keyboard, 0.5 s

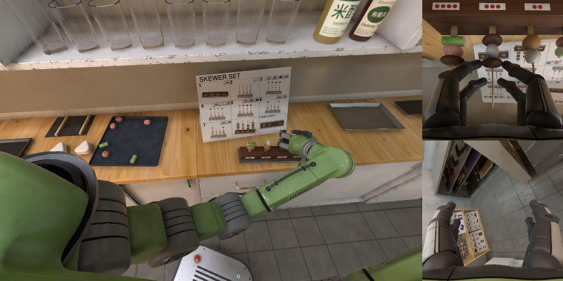R 639 566 -108, 43 66 -62, -70 67 24, 126, tips 18 -74 147, 18 74 147, -18 74 147, -18 -74 147. L 307 537 436, -5 57 82, -100 -4 -3, 34, tips 18 24 147, 18 -27 147, -18 -18 145, -18 17 145. Base. Head 19 52. Camera 666, 0 79 61, 100 0 0

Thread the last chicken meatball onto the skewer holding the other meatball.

L> f1 s1 z14 thumb 0 9 -1 index 0 -7 -1 middle 0 -11 1 ring 0 12 1
